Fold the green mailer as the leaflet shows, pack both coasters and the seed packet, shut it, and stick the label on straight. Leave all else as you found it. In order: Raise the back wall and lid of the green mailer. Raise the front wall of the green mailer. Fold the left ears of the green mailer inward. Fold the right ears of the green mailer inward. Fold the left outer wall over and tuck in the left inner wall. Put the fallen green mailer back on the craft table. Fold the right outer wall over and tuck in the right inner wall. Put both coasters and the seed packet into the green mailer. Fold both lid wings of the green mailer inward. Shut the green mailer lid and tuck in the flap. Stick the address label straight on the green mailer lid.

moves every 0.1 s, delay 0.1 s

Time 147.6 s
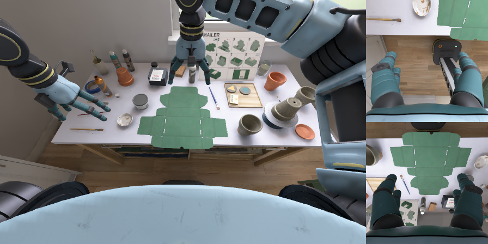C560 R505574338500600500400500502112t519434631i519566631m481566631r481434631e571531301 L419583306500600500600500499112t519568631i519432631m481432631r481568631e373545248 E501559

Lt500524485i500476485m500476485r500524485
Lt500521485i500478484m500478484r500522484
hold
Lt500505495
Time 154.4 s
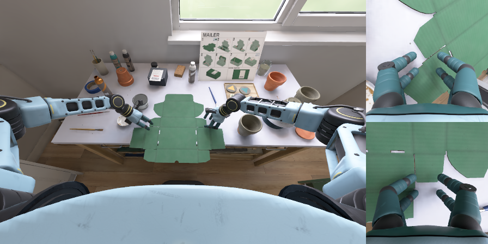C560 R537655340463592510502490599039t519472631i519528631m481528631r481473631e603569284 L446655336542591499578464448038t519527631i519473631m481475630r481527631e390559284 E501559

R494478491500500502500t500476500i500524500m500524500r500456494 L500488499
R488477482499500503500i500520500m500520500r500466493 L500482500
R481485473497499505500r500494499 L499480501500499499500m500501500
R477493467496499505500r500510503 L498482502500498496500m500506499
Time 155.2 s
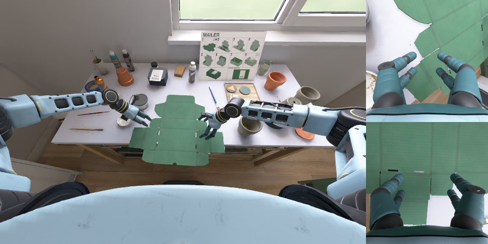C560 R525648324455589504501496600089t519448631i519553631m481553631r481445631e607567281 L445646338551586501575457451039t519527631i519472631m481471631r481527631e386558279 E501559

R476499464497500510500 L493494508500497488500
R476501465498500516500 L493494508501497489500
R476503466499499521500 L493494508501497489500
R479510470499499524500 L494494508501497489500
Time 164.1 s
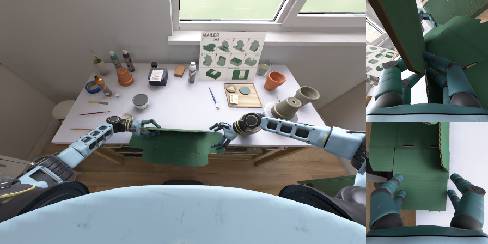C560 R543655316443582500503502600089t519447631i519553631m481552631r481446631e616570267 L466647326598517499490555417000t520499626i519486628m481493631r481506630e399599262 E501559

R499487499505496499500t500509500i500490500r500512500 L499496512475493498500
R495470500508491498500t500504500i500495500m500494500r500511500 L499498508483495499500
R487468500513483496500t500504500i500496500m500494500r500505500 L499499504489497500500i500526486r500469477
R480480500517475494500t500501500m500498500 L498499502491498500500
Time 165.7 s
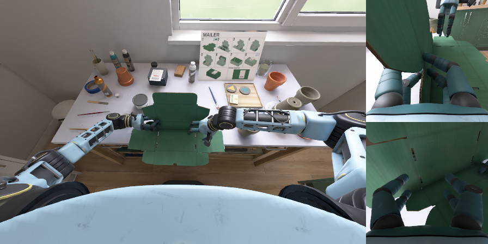C560 R516644318464591518408462509069t519457631i519543631m481544631r481457631e604569283 L465644334598518507506505400000t519498625i519485628m481493631r481506630e398597264 E501559

R459507510508489477500e436504544 L500499504493498500500
R453510514503499472500 L500499503494498500500
R464507510501504477500 L500499502496499500500
R481502504
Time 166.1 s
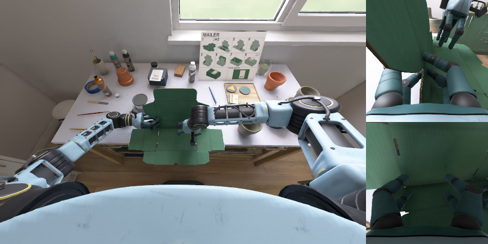C560 R502647322490597522400490499069t519457631i519543631m481543631r481457631e580571297 L466644335598518508508497400000t519498625i519485628m481493631r481506630e399597265 E501559

R496499499
hold
hold
hold
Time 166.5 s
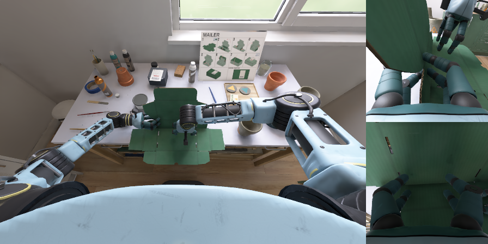C560 R500647322494597522400493500069t519457631i519543631m481543631r481457631e576571299 L465644335598519508508497400000t519498625i519485628m481493631r481506630e398597265 E501559

hold
L500500499
L501500499
hold
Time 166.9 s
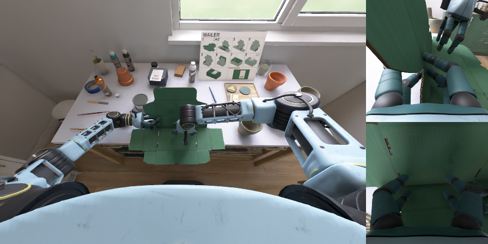C560 R501647322494597522400493500069t519457631i519543631m481543631r481457631e576571298 L466644335598518508508497400000t519498625i519485628m481493631r481506630e399597265 E501559

hold
hold
R499512503500499496500
R498523507500499493500
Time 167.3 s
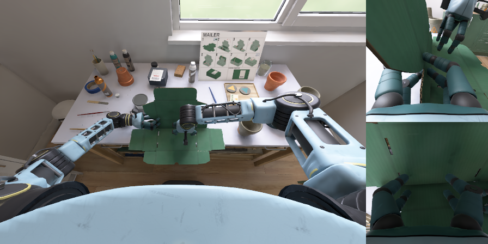C560 R500648323495597522400495500069t519457631i519543631m481543631r481457631e575572299 L466644335598518508508497400000t519498625i519485628m481493631r481506630e399597265 E501559

R498524506500499494500
R499517503
R500511500
R501509499 L501499499
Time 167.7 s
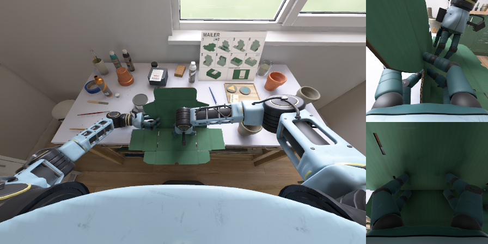C560 R500656324500598522400500499069t519457631i519543631m481543631r481457631e570575298 L466644335598518508508497400000t519498625i519485628m481493631r481506630e399597265 E501559

R501506500501501500500 L502500502500501500500
R502505501501502500500 L502499505500502500500
R502505503500503500500i500501500 L503498507500503500500
R502505503 L503498506
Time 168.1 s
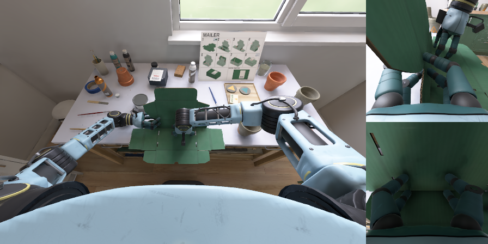C560 R500656325500598522400500501069t519457631i519542631m481543631r481457631e570575299 L466645337598519505506496400000t519498625i519485628m481493631r481506630e401597268 E501559

L502497504
L501498502500501499500
R501506500
R501508500501500500500i500502501
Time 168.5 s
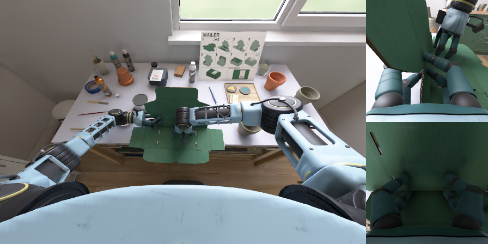C560 R500656326501598521400500503069t519456631i519542631m481543631r481457631e570575299 L466645338598518504505496400000t519498625i519485628m481493631r481506630e402597270 E501559

R501509500
R502511500 Lt499490494i500520490m500528482r500475484
Ri500503501 Lt500496498i500507497m500510495r500491496
L500497500500500500500t500501500i500499500m500499500r500501500
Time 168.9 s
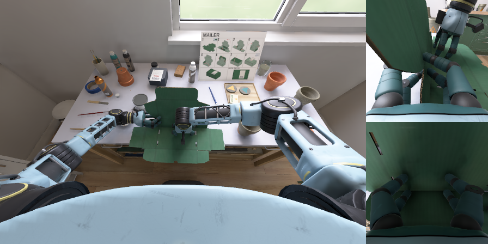C560 R500656326501598521400500503069t519456631i519542631m481543631r481457631e570576299 L466645338598518504505496400000t519499626i519485629m481493631r481506630e403597270 E501559

Lt500503500i500497500m500497500r500503500
Rt499502500i500504501 Lt500505500i500496500m500496500r500505500
Lt500521503i500483501m500482499r500518500
Lt500522504i500483502m500482499r500516501
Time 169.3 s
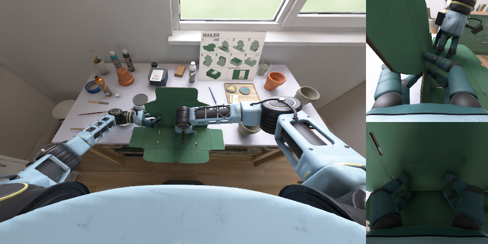C560 R500656326500598521400500503070t518457630i519542631m481543631r481457631e570576299 L466644339598518504505496400011t519506627i519479629m481486631r481513630e402597271 E501559

Lt500517504i500487502m500488500
Rt500501501 Lt500508502m500496500
hold
Rt500502502 Li500499500
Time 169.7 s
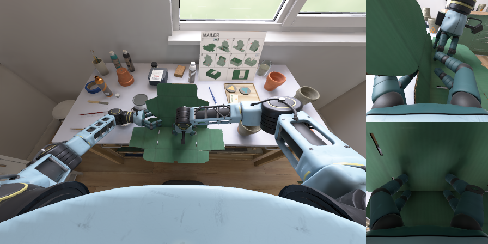C560 R500656326500598521400500503070t518457630i519542631m481543631r481457631e570576299 L466644339598518504505496400041t519524631i519466631m481474631r481524631e402597271 E501559

Ri500504502 Lt500501500
L498500501499500501500
R501511500 L482499503491503503500
Ri500505501 L463497505484505507500
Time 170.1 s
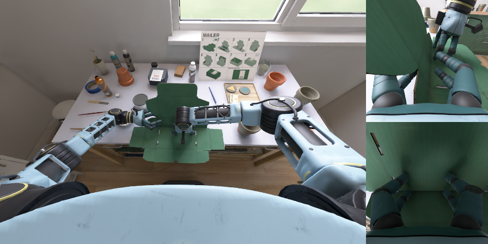C560 R500656327500598521400500503069t519457631i519542632m481543631r481457631e569576300 L464644339598519502504493400043t519525631i519466631m481475631r481525631e402596272 E501559

L451496506482507513500e494476522
L447496505485508519500i500502500
L448496504491508526500i500503500
L451497500498508529500t500504500i500501500m500496500r500504500
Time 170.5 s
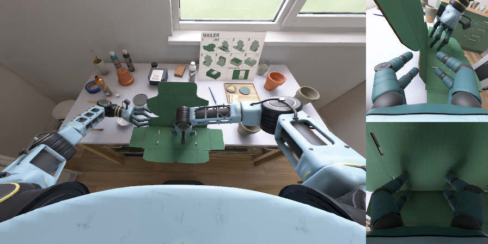C560 R500656326500598521400500503069t519457631i519542632m481543631r481457631e570576299 L446643340592539489499475403042t519525631i519467631m481475631r481525631e399588278 E501559

L464499482511510523500i500503500
Ri500506500 L478501461523512514500i500504500m500497500r500504500
L488501446530514506500e452475444
L493500442532515503500e458468445
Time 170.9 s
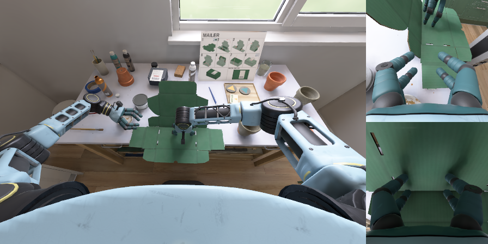C560 R500656326501598521400500503069t519457631i519542631m481543631r481457631e570576299 L435644329579560490490496401042t519528631i519470631m481471631r481529631e385579266 E501559

Rt499502500 L495500441532516502500
L498503442530515501500
L505509441526514497500
Ri500507500 L513515441522513492500
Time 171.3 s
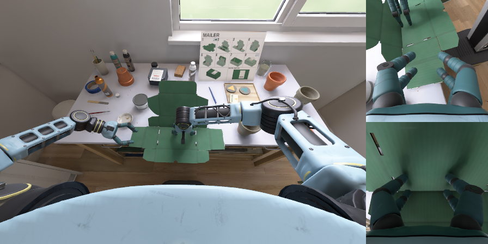C560 R500656327500598521400500503069t518457631i519542631m481543631r481457631e570576300 L434645308577564499472533410042t519529631i519471631m481471631r481529631e374566250 E501559

L519520442519513489500
Rt500502501 L522522443517513488500
L524522445517513488500
L529522450517512488500
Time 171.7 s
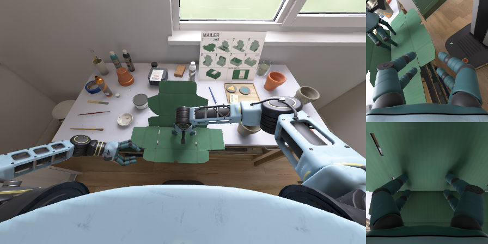C560 R500656327501598521400500503069t518457631i519543631m481543631r481457631e570576300 L442652287585552500465557426042t519529631i519471631m481471631r481529631e373564245 E501559

L540521466517510488500
L551519486515508487500
L557514507513507489500
L554508519510505492500
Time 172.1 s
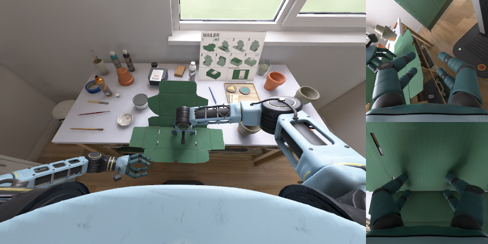C560 R500656327501598521400500503069t518457631i519543631m481543631r481457631e570576300 L459659280592538499468575442042t519529631i519471631m481471631r481529631e378579243 E501559

L537503518506503496500
Ri500507501 L518501510503501498500
hold
hold
